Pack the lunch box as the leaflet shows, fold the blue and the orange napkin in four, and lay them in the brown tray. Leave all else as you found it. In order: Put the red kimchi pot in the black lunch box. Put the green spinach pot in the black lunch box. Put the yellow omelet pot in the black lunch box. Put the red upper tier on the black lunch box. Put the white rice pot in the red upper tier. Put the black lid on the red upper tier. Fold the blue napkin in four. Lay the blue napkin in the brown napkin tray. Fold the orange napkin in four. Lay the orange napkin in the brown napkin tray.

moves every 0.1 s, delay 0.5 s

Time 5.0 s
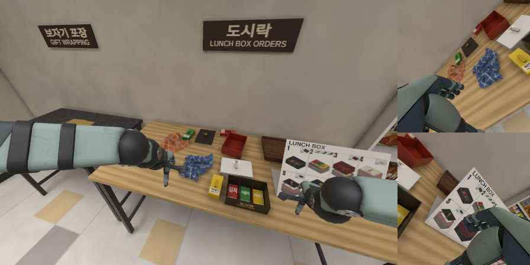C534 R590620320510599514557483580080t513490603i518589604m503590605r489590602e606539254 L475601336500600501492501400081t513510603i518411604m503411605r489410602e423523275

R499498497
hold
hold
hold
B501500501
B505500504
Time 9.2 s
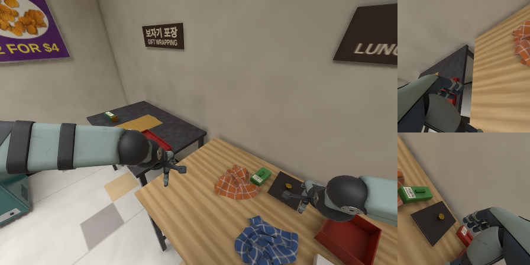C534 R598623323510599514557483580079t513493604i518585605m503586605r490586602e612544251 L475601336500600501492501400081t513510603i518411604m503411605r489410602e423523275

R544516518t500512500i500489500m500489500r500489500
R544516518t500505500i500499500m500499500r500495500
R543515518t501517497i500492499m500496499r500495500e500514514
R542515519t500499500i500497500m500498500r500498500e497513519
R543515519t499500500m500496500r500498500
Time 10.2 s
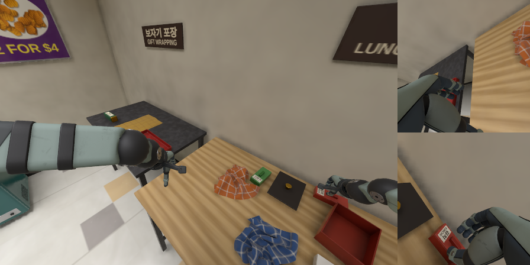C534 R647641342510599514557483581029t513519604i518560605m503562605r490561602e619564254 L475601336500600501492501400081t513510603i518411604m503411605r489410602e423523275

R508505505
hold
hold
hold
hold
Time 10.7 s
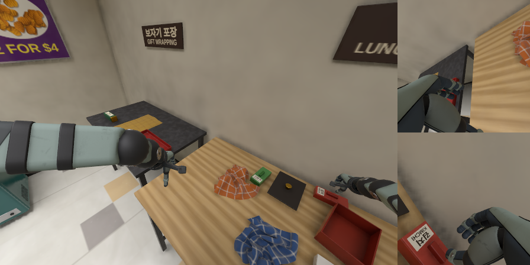C534 R666649350510599514556483581029t513518604i518560605m503561605r490561602e613575268 L475601336500600501492501400081t513510603i518411604m503411605r489410602e422523274

hold
R498505499500502500500
R498512498500504500500
R498519497500505500500
R498522497500506500500
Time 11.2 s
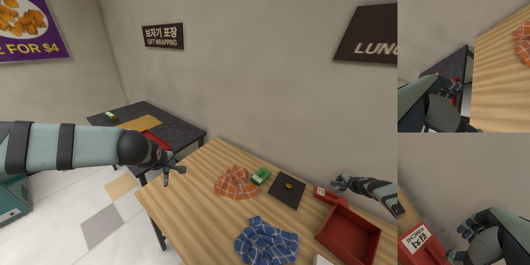C534 R667650350510598514556483581030t513518604i518561605m503561605r490561602e613577269 L475601336500600501492501400081t513510603i518411604m503411605r489410602e423523274

R498520498500504499500 L499500499
R498516499500502499500
R498511498
R498507498
hold
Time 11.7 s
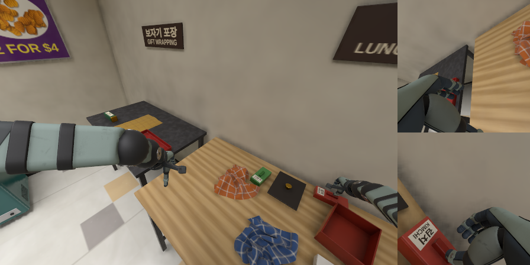C534 R666658350510599513562483577030t513518604i518561605m503561605r490561602e612581271 L475601336500600501492501400081t513510603i518411604m503411605r489410602e423523274

R499504499t500499501
R499504499500500500500
Rt500498501
Rt501498501
hold
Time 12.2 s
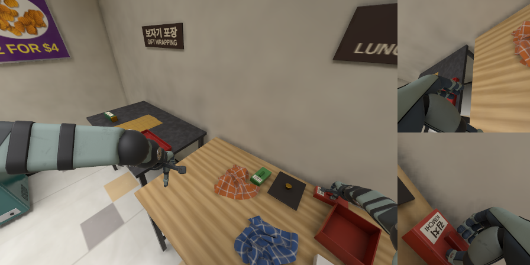C534 R667663350512598513563482575028t513520604i518561605m503561605r490561602e611586273 L475601336500600501492501400081t513510603i518411604m503411605r489410602e423523275

R500506498t501497501
R501507498
R501509498
R501510498
Rt501497500
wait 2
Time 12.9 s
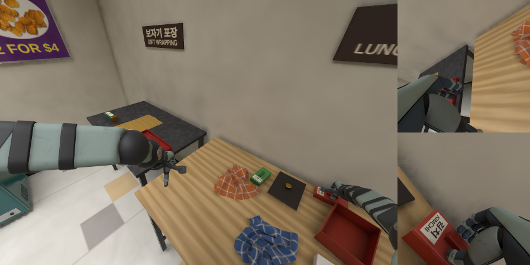C534 R667662350511598514563482575029t512519605i518561605m503561605r490561602e611586274 L475601336500600501492501400081t513510603i518411604m503411605r489410602e424523275

hold
Rt500499501i500499500m500499500r500498500
Rt500503501i500495500m500495500r500495500
Rr500495500
Rt500503500i500495500m500495500r500495500
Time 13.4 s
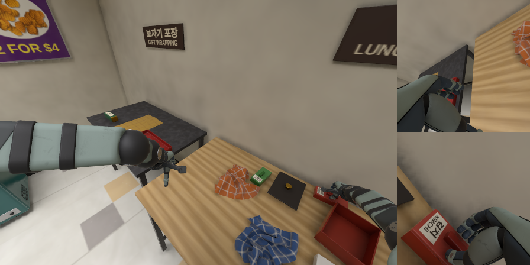C534 R668663351511598514563482575030t513518604i518561605m503561605r490561602e611587274 L475601337500600501492501400081t513510603i518411604m503411605r489410602e424523276

Rt500504500i500495500m500495500r500495500
Rt500504500i500495500m500495500r500495500
Ri500495500m500495500r500495500
Rt500503501i500498500m500497500r500499500
Ri500500499m500501500
Rt500504500
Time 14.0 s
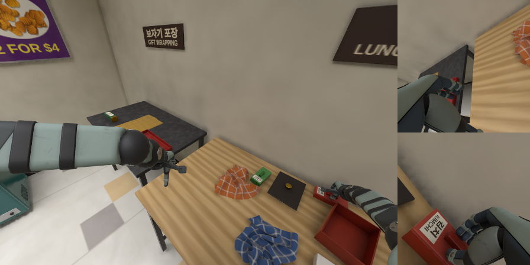C534 R668663351511598514563482575023t513520604i518555605m503556605r490555602e611587274 L475601337500600501492501400081t513510603i518411604m503411605r489410602e424523276

Rt500505500
Rt500505500i500501500
Rt500505500
Rt500504500
Rt501511496i500494498m500495498r500497499
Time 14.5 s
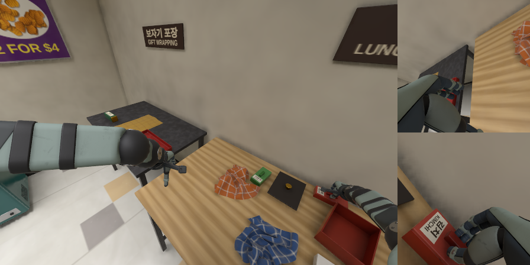C534 R668663351511598514563482575016t513524605i518553605m503553606r489553603e611587274 L475601337500600501492501400081t513510603i518411604m503411605r489410602e424523276

Rt503523489i499486495m500491496r500495498
R500507498t504532482i499480492m500488495r501493497
R500501498
R500493498t504530483
R500477498
R499461498r500496499
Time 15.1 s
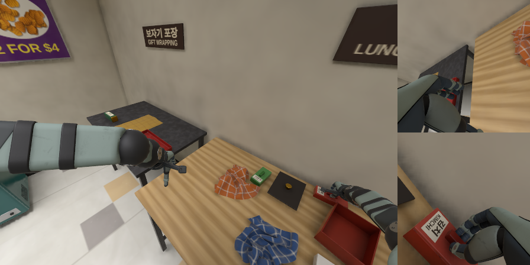C534 R668663351511598514563482575010t513530604i518553605m503553605r489553603e611587274 L475601337500600501492501400081t513510603i518411604m503411605r489410602e424523275

R492453496501497500500
R485456492500494500500
R473469488500488500500e515475471
R462484484500482500500e516482465
R455493481500478500500e515489465
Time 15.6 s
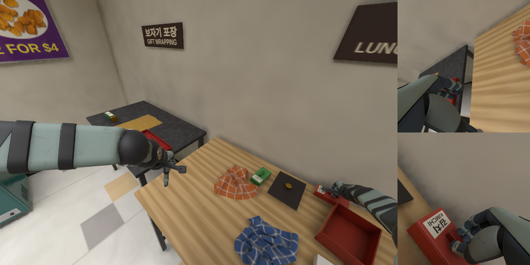C534 R667658349511598513563483575007t515531603i518552605m502551605r490550601e611579270 L475601336499600500492500400081t513510603i518411604m503411605r489410602e422523274

R450496481500475500500e513495466
R447497480500474500500t501530483i499480491e511500469
R448497480499475500500e509505473
R448498480499475500500e507506476
R449498480500475500500
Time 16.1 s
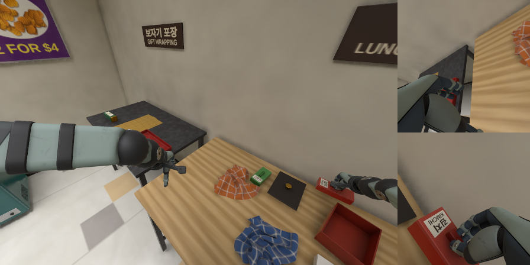C534 R654642345508598516546482587007t515532603i518553605m502551605r490550601e620566253 L475601336500600501492501400081t513510603i518411604m503411605r489410602e423523274

R449499479500475500500
R449498479500475500500t500530483r500498500
R448498480499475501500
R448498480499476501500
R448498480500475500500
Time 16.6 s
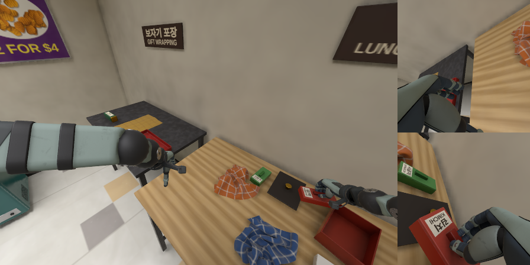C534 R625642335500598517501483598007t515532603i516553605m502550605r490549601e624568238 L475601336500600501492501400081t513510603i518411604m503411605r489410602e423523275

R448498480500475500500t499530483m502491496r500497499e498493507
R448498480499475500500
R448498480500475500500
R448498481500475501500
R448498481500475501500
